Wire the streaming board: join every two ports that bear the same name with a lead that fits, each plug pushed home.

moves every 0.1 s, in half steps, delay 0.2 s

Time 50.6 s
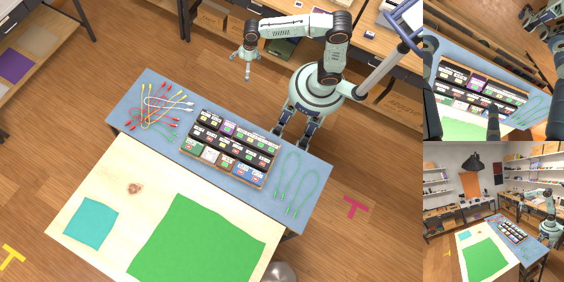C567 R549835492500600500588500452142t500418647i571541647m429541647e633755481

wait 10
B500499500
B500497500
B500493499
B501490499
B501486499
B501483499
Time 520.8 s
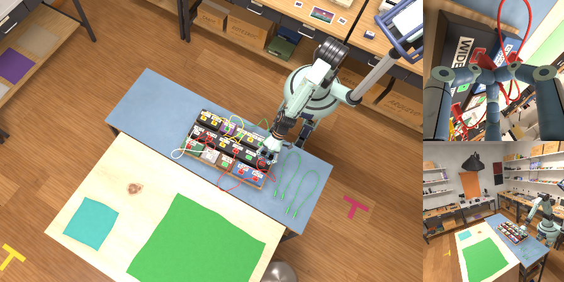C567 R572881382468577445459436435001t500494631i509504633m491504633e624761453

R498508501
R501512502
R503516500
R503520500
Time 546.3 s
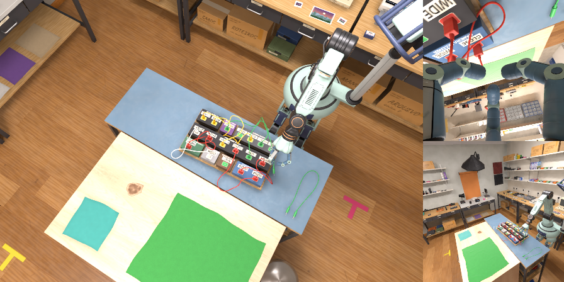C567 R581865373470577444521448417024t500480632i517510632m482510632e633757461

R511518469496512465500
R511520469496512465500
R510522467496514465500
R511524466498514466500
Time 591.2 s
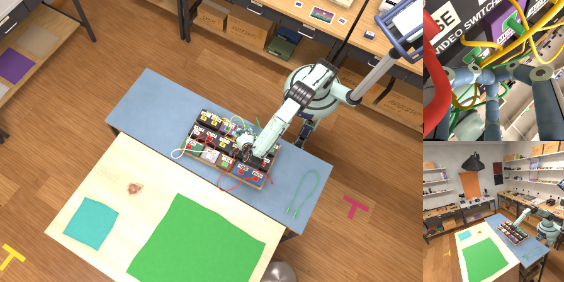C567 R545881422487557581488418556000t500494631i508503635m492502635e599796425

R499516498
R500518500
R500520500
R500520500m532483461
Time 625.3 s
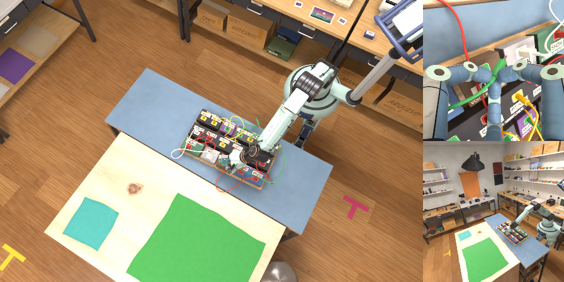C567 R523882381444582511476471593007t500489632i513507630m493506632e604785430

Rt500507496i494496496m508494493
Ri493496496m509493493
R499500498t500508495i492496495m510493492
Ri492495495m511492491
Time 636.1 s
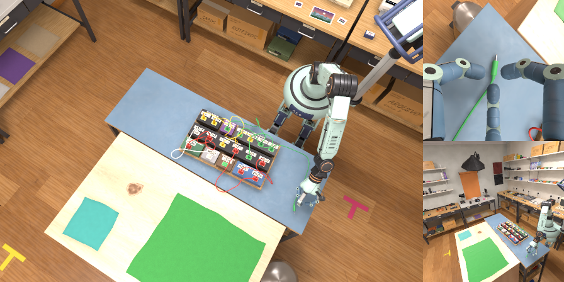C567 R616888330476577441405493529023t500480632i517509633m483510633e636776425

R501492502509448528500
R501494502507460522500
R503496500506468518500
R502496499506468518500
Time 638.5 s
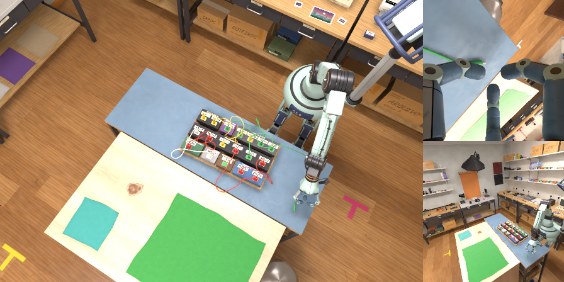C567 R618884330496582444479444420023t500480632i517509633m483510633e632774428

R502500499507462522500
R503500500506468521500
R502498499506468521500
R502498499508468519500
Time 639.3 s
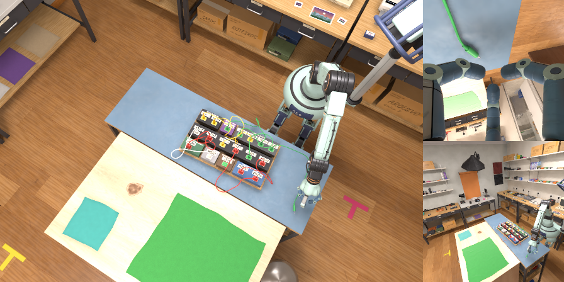C567 R619884330496587451543457421023t500480632i517509633m483510633e632775427

R502502499509464524500
R502502499508468519500
R503502500509468521500
R502502499509470521500
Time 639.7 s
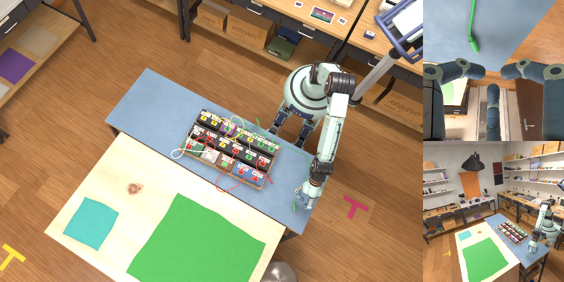C567 R619884330492589456577478441023t500480632i517509633m483510633e634776426

R502502499509466524500
R502504499513454533500
R503504498516448536500
R503504498515456532500
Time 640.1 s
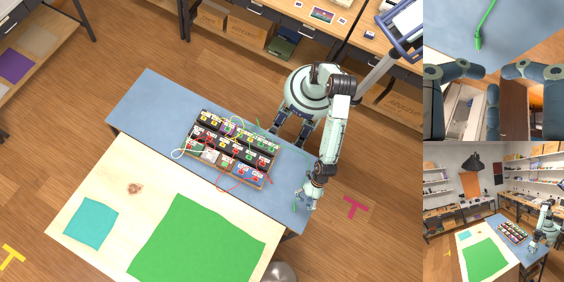C567 R620885330487591460592497462023t500480632i517509633m483510633e635777424

R502506499513466526500
R502506499512470521500
R502504499512470521500
R502504499512470521500
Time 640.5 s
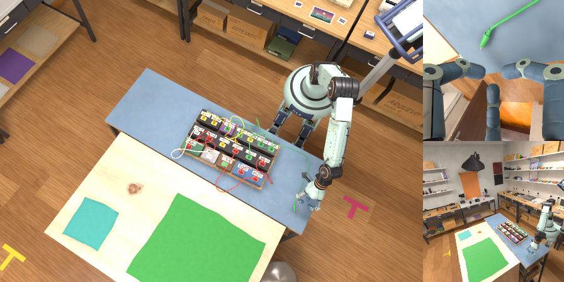C567 R620886330478591464598521494023t500480632i517509633m483510633e637778422

R502508499513468523500
R502514499517456532500
R502516499521450537500
R500514497519458534500
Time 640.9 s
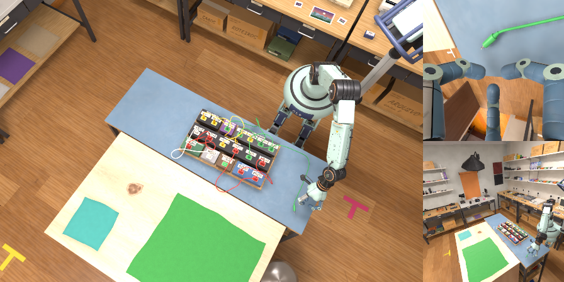C567 R620887330471590467591537520023t500480632i517509633m483510633e639780420

R500516497514470525500
R498518497510482515500
R498518497507490509500
R499512498504494505500
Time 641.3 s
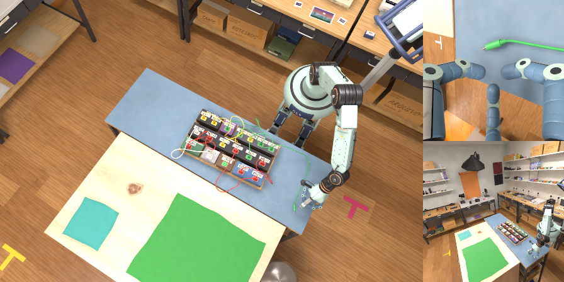C567 R619891329461586468571550549023t500480632i517509633m483510633e642783417

hold
hold
R499484506496492501500
R499470508494480502500
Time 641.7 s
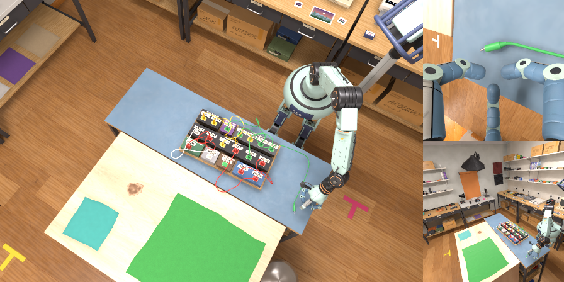C567 R619893329459586469568551553023t500480632i517509633m483510633e642785415

R496468511494472505500
R491476512494468505500
R489484511494466505500
R486488511495464504500
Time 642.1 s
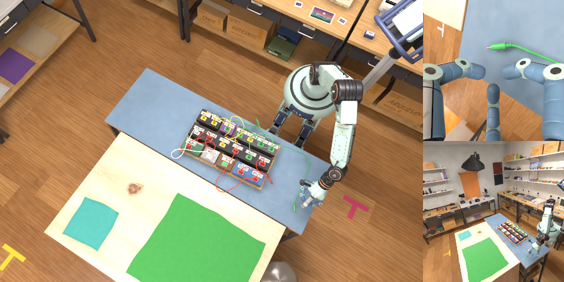C567 R619887331463583459557555561023t500480632i517509633m483510633e641780420

R486492511495464504500
R486494511497464502500
R486498511497464502500
R485500510497464500500
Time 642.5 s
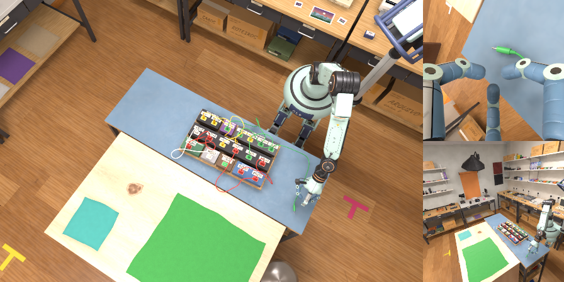C567 R616885332471581449540559570023t500480632i517509633m483510633e638775426

R485504510500464500500
R482506506500464500500
R482510506500464500500
R484514505502462499500
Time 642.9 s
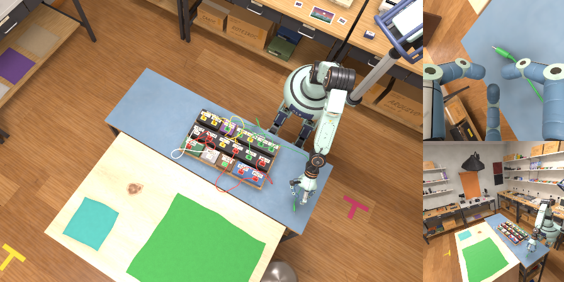C567 R613885334487580441516560578023t500480632i517509633m483510633e633773430

R484522502504462499500
R486528501506466498500
R492528499503478498500
R498524497503488498500
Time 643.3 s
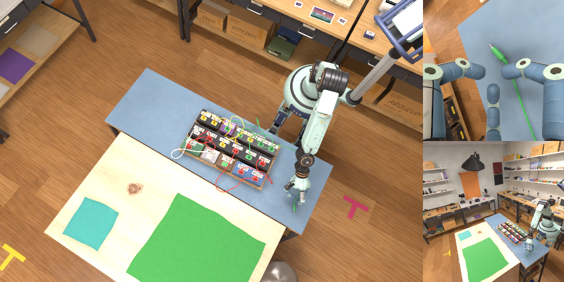C567 R610889335503581441494559581023t500480632i517509633m483510633e627775429

R500512497
hold
R500500500
hold
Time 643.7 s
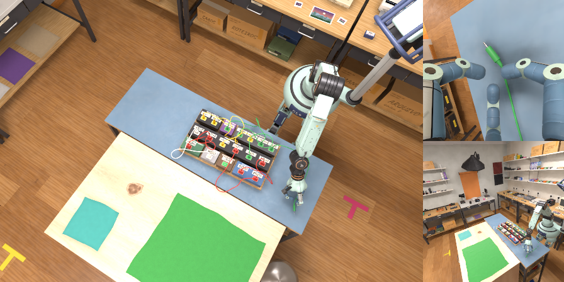C567 R610893335509582444488557581023t500480632i517509633m483510633e623779426

R500504497
R501516482
R504532469500498500500
R502542470
R502542480498498501500
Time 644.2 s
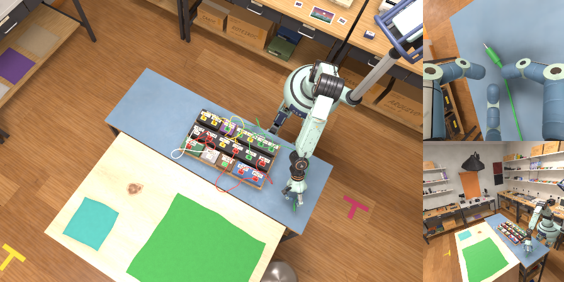C567 R610894333509582443488557581023t500480632i517509633m483510633e623780424

R501530492
R500518497
R500514500
Rt500505501i496500501m504500501
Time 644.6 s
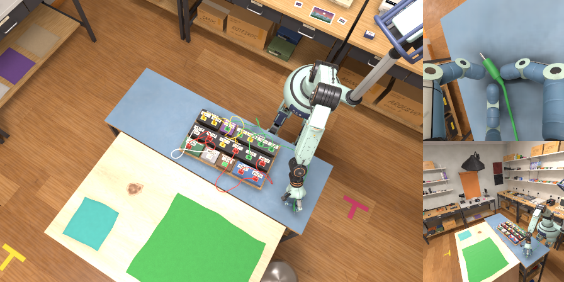C567 R610902329510582443486557581022t500480632i516508632m483509632e622787419

Rt500505500
R499512496500500500500t500505500i495501501m505501501
Rt500505500i494501500m506501500
R501510494t500499500i495501500m506501500
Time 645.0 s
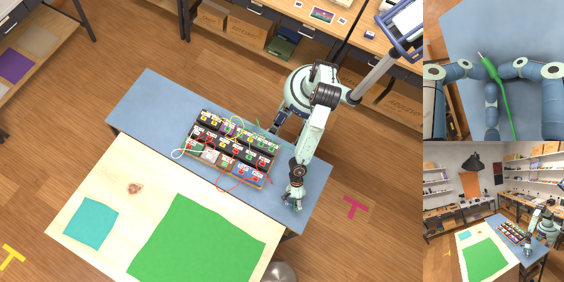C567 R610902330509582444486557581017t500484633i516505632m484506632e622787419

Ri497501500m506500500
Ri499502500m505499500
Rm505500500
Rt500504498i494500497m505500497
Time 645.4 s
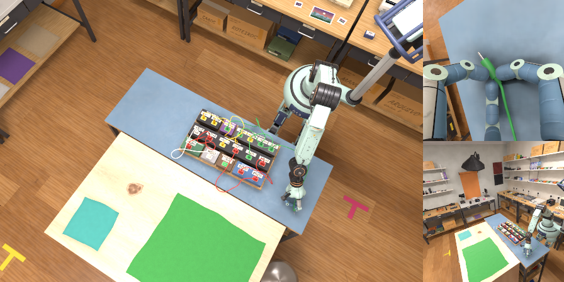C567 R610903329509582444486557581011t500484632i512504632m489504632e622787418

hold
R500504497
R500494497i494499497
R500484497i493498497m506499497
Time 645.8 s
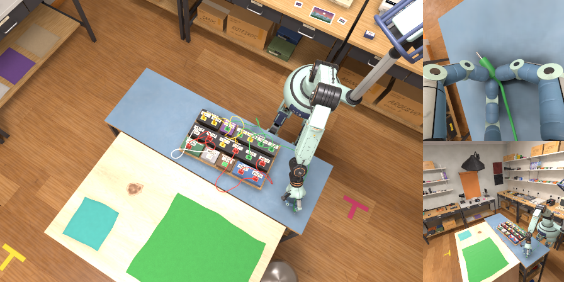C567 R610903329509582444486557581009t500486631i512504632m491503632e622787418

R502474499t500502500i492497496m507498496
R500468500t500503499m507498496
R500462500t500504499i492497496m508497495
R500470500t500504498i491497495m509497494
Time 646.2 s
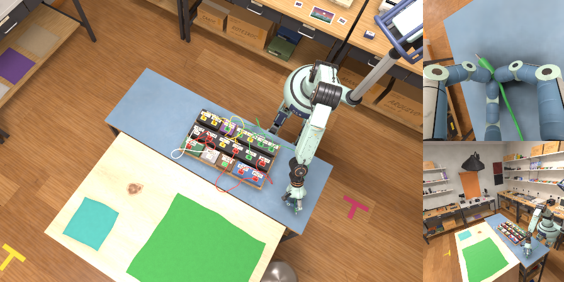C567 R610900329509582444486557581006t500488631i510504631m491503632e623785420

R500484500t500504498i490496494m510496493
Rt500505498i489495493m511495492
Ri489496493m512496492
Rt500504498i488495491m512495491
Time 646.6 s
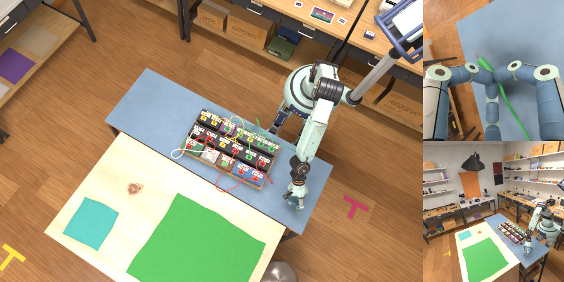C567 R610894329509582443486557581002t500491629i509503632m492503632e624782422

R498496501t500505497i487495490m514495490
R491472505499508493500i486494490m514494489
R480446510497516487500t500506497i486494489m515494489
R472436517498522481500i485494489m516493488
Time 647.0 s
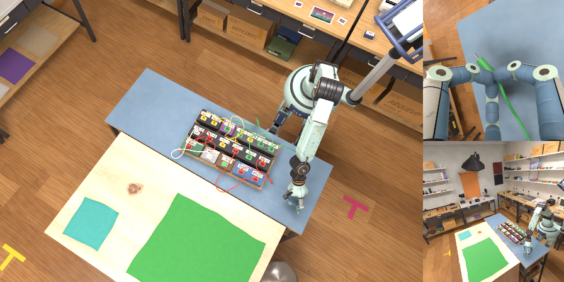C567 R610893329509582443486557581002t500492629i509503632m492502633e624782423

R468442520500526477500t500507496i484493487m516493487
R463452521503528475500t500508495i483493486m517492485
R463460521503528475500
R462464522503528475500t500509494i482492484m519492484
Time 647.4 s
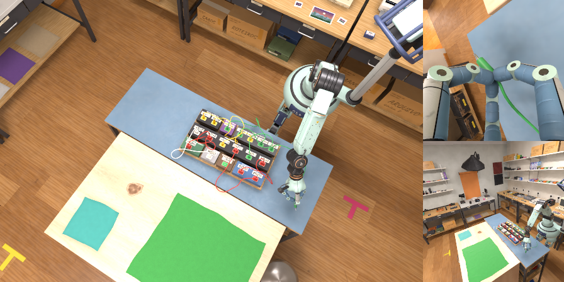C567 R606883331511580441503559581001t500492630i509503633m492502633e623776430

R460464524503528475500
R462464522503528475500t500510494i481491483m520491483
R460464524506528475500i480491483m520490482
R460464524506528475500t500510493i479490482m521490481
